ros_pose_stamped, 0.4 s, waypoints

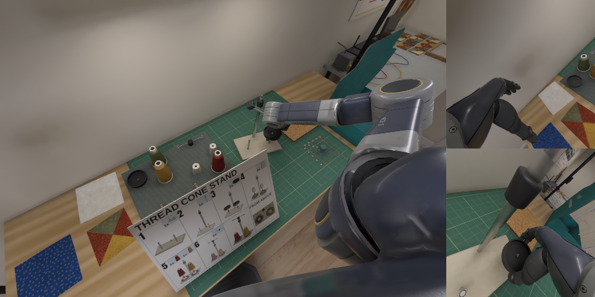R 520 -443 94, 1 0 -100, 50 -87 0, 72, tips 14 4 124, 24 91 125, 6 91 125, -10 43 56, -22 42 51. L 443 379 370, 0 0 -100, -100 0 0, 96, tips 15 12 123, 21 -106 124, 4 -106 125, -13 -107 122, -28 -104 102. Base. Head -23 54. Camera 101 -28 736, 54 -23 -81, -39 -92 0
right_pose: {position: {x: 0.5196, y: -0.4433, z: 0.0944}, orientation: {x: -0.966, y: -0.259, z: -0.005, w: 0.001}}
right_gripper: {position: 0.0719}
right_thumb: {thumb_x: 0.0144, thumb_y: 0.0043, thumb_z: 0.1241}
right_index: {index_x: 0.0237, index_y: 0.0914, index_z: 0.1252}
right_middle: {middle_x: 0.0059, middle_y: 0.0910, middle_z: 0.1250}
right_ring: {ring_x: -0.0099, ring_y: 0.0428, ring_z: 0.0556}
right_little: {little_x: -0.0219, little_y: 0.0418, little_z: 0.0509}
left_pose: {position: {x: 0.4433, y: 0.3795, z: 0.3705}, orientation: {x: 0.707, y: -0.707, z: -0.001, w: 0.002}}
left_gripper: {position: 0.0960}
left_thumb: {thumb_x: 0.0151, thumb_y: 0.0120, thumb_z: 0.1231}
left_index: {index_x: 0.0211, index_y: -0.1057, index_z: 0.1242}
left_middle: {middle_x: 0.0040, middle_y: -0.1062, middle_z: 0.1253}
left_ring: {ring_x: -0.0125, ring_y: -0.1069, ring_z: 0.1215}
left_little: {little_x: -0.0281, little_y: -0.1044, little_z: 0.1022}
base: {forward: 0.0000, left: 0.0000, turn_left: 0.000}
head: {pan: -0.399, tilt: 0.948}

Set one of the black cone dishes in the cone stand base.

right_pose: {position: {x: 0.5193, y: -0.4431, z: 0.0756}, orientation: {x: -0.966, y: -0.259, z: -0.005, w: 0.001}}
right_gripper: {position: 0.0571}
right_thumb: {thumb_x: 0.0160, thumb_y: 0.0232, thumb_z: 0.1232}
right_index: {index_x: 0.0230, index_y: 0.0814, index_z: 0.1253}
right_middle: {middle_x: 0.0061, middle_y: 0.0809, middle_z: 0.1242}
right_ring: {ring_x: -0.0100, ring_y: 0.0430, ring_z: 0.0553}
right_little: {little_x: -0.0215, little_y: 0.0418, little_z: 0.0509}
left_pose: {position: {x: 0.4434, y: 0.3794, z: 0.3705}, orientation: {x: 0.707, y: -0.707, z: -0.001, w: 0.002}}
base: {forward: -0.0001, left: -0.0001, turn_left: 0.000}
head: {pan: -0.396, tilt: 0.947}
